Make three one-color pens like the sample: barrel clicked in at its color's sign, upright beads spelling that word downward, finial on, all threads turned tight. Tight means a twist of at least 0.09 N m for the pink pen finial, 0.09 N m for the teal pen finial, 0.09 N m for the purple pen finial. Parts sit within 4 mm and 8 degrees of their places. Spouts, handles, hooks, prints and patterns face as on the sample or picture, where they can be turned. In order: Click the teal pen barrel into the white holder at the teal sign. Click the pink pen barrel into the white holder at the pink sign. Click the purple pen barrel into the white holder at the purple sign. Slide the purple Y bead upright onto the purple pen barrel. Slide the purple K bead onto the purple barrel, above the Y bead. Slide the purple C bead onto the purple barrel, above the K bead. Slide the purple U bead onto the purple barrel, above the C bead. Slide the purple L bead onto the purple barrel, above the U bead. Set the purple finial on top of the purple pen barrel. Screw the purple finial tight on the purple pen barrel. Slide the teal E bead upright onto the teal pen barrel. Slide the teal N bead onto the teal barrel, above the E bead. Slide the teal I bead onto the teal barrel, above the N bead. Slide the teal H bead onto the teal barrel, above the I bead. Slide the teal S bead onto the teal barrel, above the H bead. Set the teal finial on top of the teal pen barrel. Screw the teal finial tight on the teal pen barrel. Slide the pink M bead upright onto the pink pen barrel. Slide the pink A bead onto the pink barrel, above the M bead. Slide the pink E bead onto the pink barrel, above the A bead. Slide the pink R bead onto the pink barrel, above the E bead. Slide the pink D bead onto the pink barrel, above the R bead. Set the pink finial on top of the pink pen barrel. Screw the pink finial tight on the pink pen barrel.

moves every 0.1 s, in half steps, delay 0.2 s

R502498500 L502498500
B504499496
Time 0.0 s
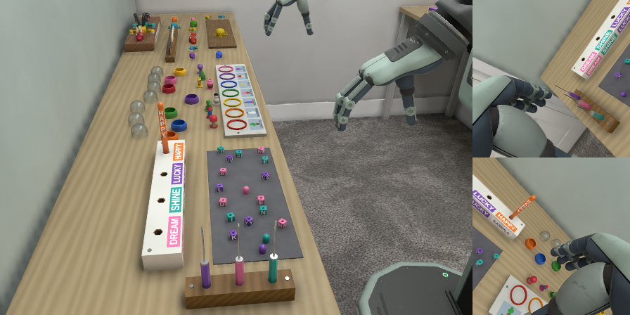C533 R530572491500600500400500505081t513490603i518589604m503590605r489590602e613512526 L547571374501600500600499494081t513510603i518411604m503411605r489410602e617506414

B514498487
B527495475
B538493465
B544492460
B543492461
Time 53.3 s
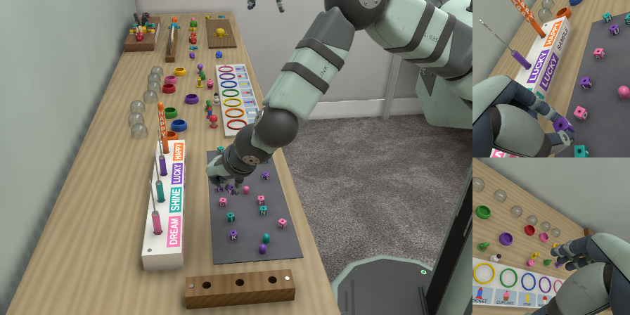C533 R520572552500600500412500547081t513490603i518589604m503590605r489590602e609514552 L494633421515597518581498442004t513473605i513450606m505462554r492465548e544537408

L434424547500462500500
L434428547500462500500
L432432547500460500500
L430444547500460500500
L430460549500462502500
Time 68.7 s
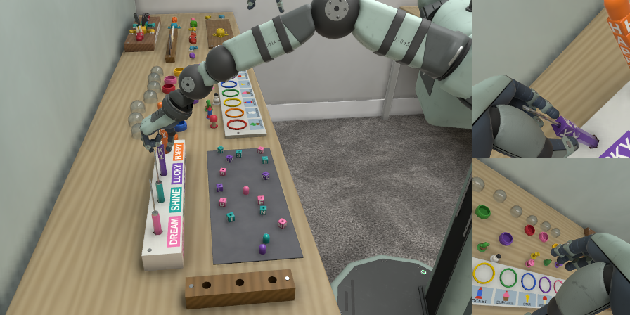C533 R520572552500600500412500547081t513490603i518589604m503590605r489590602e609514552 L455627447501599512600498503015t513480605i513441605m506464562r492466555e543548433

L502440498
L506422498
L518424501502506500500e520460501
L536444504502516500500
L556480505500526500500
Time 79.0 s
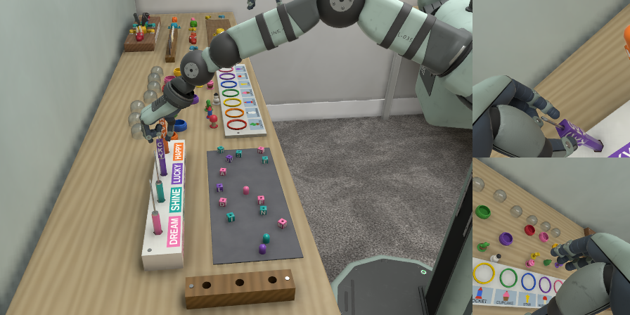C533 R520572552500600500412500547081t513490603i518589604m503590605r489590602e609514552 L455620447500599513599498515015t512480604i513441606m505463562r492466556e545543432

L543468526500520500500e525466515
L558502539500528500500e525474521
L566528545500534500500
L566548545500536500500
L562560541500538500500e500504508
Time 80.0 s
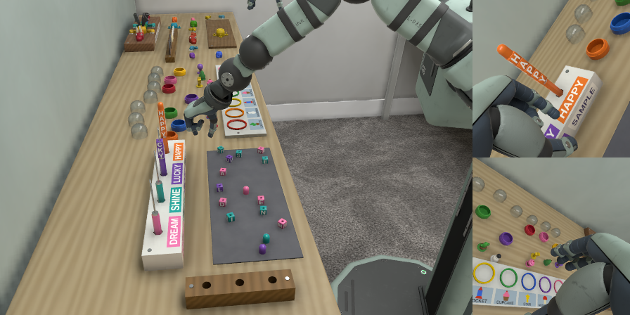C533 R520572552500600500412500547081t513490603i518589604m503590605r489590602e609514552 L480629464506599512594498466015t512480604i513441606m505464562r492466556e553534437

L547562532500530500500
L535546524502522500500
L523528513502514500500
L512512503
hold
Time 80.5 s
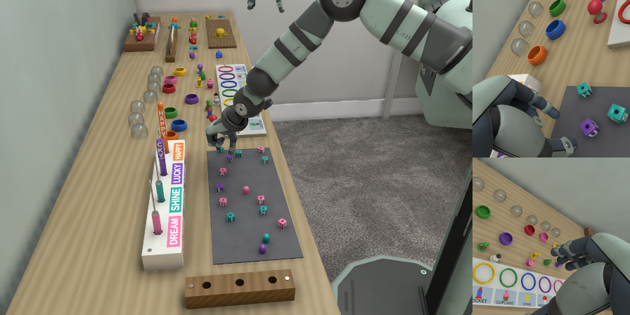C533 R520572552500600500412500547081t513490603i518589604m503590605r489590602e609514552 L492645473509599510582499443015t512480604i513441606m505464562r492466556e548542438

L502498498
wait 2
L502504502
L504512504
L506524508e490520500
L508530508e484524491
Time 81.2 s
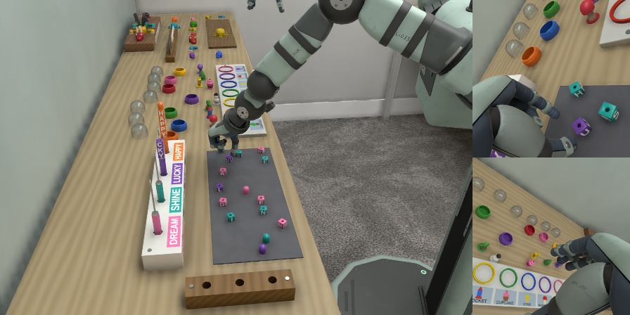C533 R520572552500600500412500547081t513490603i518589604m503590605r489590602e609514552 L493646473509599510581499442015t512480604i513441606m505464562r492466556e548543438

L506526506e486524491
L504518502
L504508500500500500500
hold
hold
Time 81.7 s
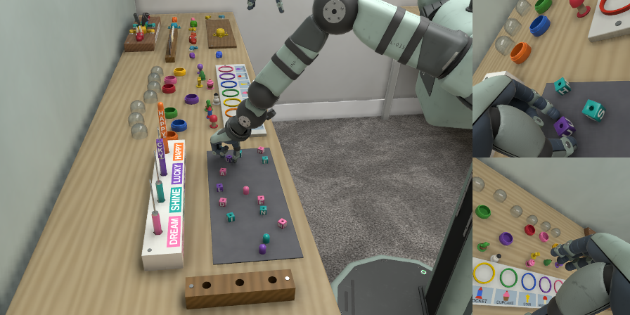C533 R520572552500600500412500547081t513490603i518589604m503590605r489590602e609514552 L494652475509599510581498442015t512480604i513441606m505464562r492466556e546547437

Lt500496500i500505500
Lt500495500i500506500
Lt500495500i500506500
Lt500496500i500507500
Lt500496500i500507500
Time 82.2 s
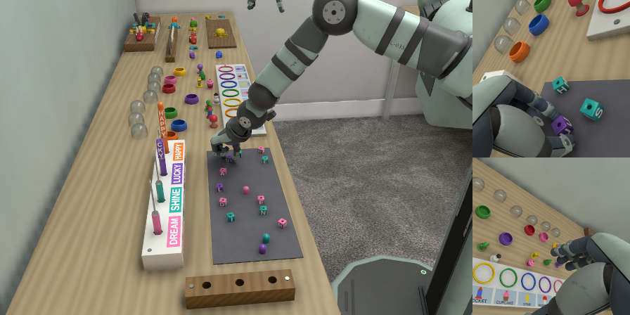C533 R520572552500600500412500547081t513490603i518589604m503590605r489590602e609514552 L494653475509599510581498442009t513476604i513445606m505464562r492466556e546548438

Lt500496500i501507500
Lt500498499i501504498
Lt501493498i502508497m500500499r500500498
Lt501492498m500500497
Lt501491498i501508498r500500497
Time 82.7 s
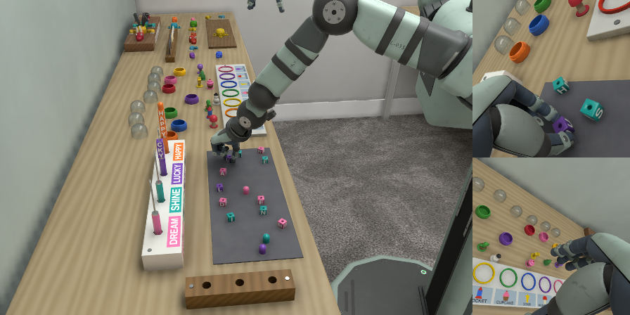C533 R520572552500600500412500547081t513490603i518589604m503590605r489590602e609514552 L494653475509599510581498442005t512475605i513451606m505464562r492466556e546548438

Lm500500497
Lm500500497r500500498
hold
L500492498i501508497m500500497r500500498
L500480498
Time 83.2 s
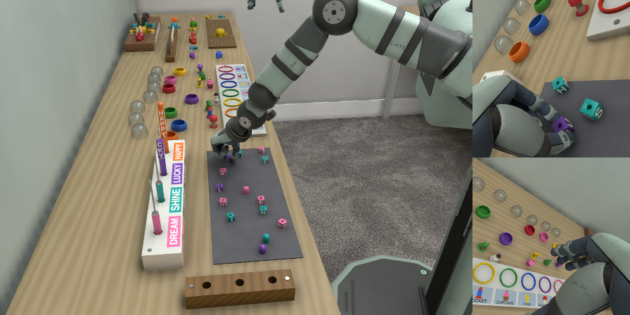C533 R520572552500600500412500547081t513490603i518589604m503590605r489590602e609514552 L494653475509599510581498442004t513474605i513451606m505463558r492466552e546548438

L494458494500496500500
L485436485500490500500m500499498r500499498
L469422475500480500500
L456416462500470500500
L446414455500466500500
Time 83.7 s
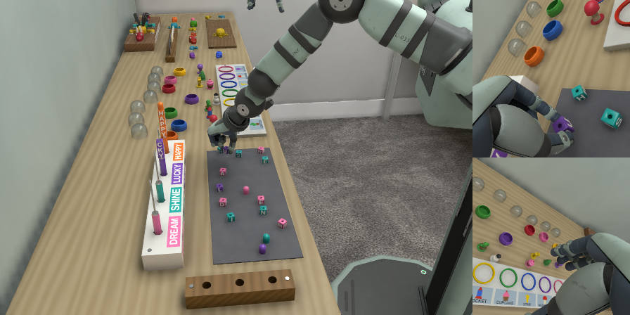C533 R520572552500600500412500547081t513490603i518589604m503590605r489590602e609514552 L492643474509599510584498446004t513474605i513451606m505463555r492465550e548542437

L440412453500464500500
L440414453500464500500
L442414453500462500500
L442420453500462500500
L438432451500462502500
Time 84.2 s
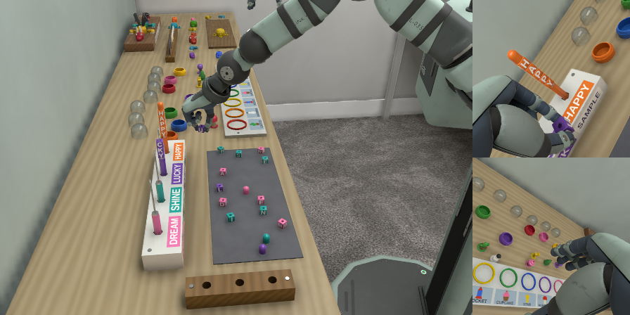C533 R520572552500600500412500547081t513490603i518589604m503590605r489590602e609514552 L476621462505599512597498475005t513474605i513451606m505462554r492465549e552531431

L434454447500462502500
L432478447498466500500
L442494453498472500500
L461502468500480500500
L481502481500488502500
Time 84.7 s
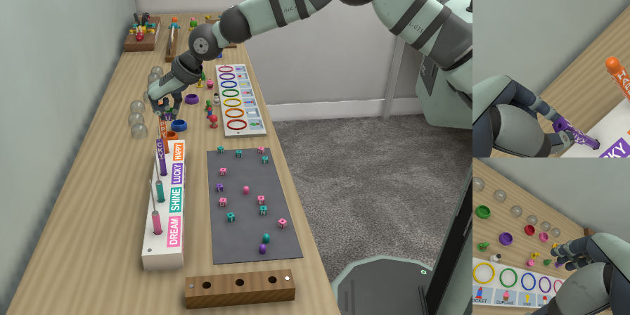C533 R520572552500600500412500547081t513490603i518589604m503590605r489590602e609514552 L459609450501599512600498507005t513474605i513451606m505462554r492465549e550533429

L494500492500496502500
hold
hold
hold
L504502500500498500500
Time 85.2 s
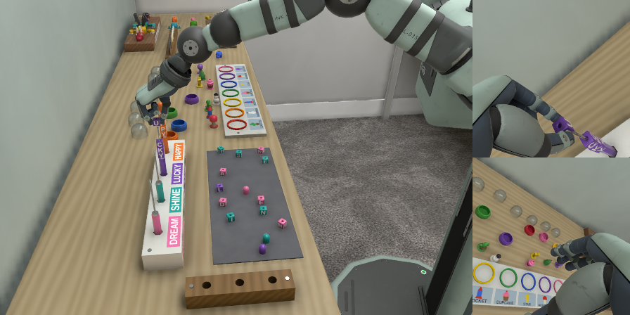C533 R520572552499600500412500547081t513490603i518589604m503590605r489590602e610514552 L454609447499599512599499515005t513474605i513451606m505462554r492465549e547537428

L504506502500494500500
L504510502
L504516500
L504526498
L502536498
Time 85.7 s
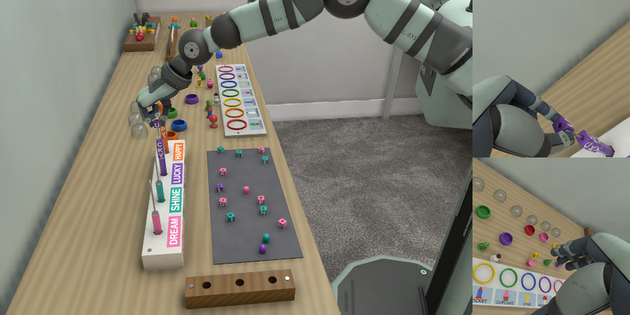C533 R520572552500600500412500547081t513490603i518589604m503590605r489590602e609514552 L455611447499599512598499517005t513474605i513451606m505462554r492465549e547538429

L502536498
L502526498
L504514498
L504508498t502494498i501505498r500499499
Lt500498500i500502500r500500499
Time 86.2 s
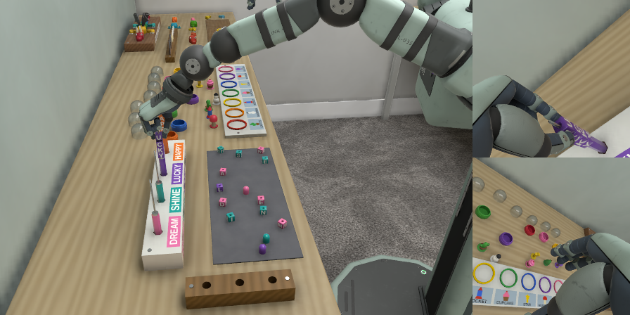C533 R520572552500600500412500547081t513490603i518589604m503590605r489590602e609514552 L455619447499599512598498517004t513474605i513451606m505462554r492465549e545542429

Lt500501500i500499500r500501500
Lr500501501
Lt500501500r500500501
Lt500501500i500499500
Lt500503500i500497500
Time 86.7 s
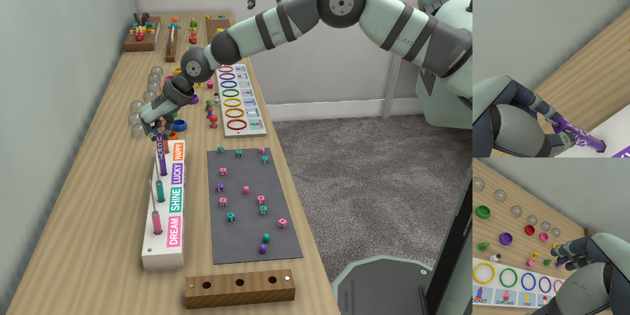C533 R520572552500600500412500547081t513490603i518589604m503590605r489590602e609514552 L455620447499599512598499517007t513475605i513449606m505462554r492465549e545542430

Lt500507500i499491500m500500502r500500502
Lr500501504
Lt500503500i499495500m500502504r500501504
Lm500500503r500501504
Lt500499500m500500502
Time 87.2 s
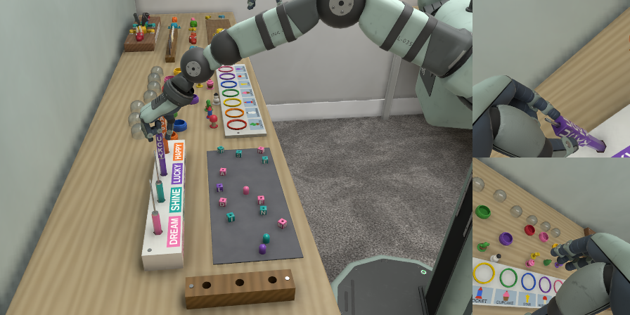C533 R520572552500600500412500547081t513490603i518589604m503590605r489590602e609514552 L455620447499599512598499517017t513481605i513442606m505462556r492466552e545542430

Lm500500502r500500502
Lm500500502
hold
Lm500500502
Lm500500502
hold
Lm500500502
L502496498
L502488498
L502474498
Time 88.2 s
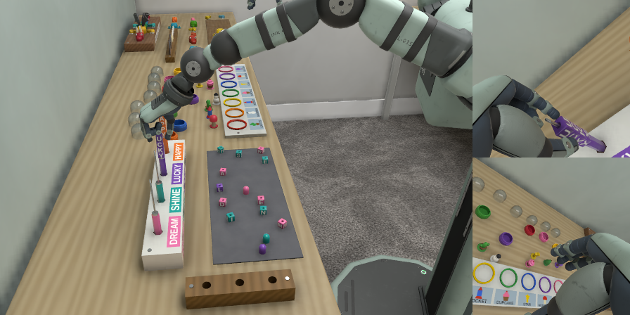C533 R520572552500600500412500547081t513490603i518589604m503590605r489590602e609514552 L455620447499599512598499517016t513481605i512441606m505464562r492466555e545542430

L504452498
L512440497
L543462490
L577500486
L587536484
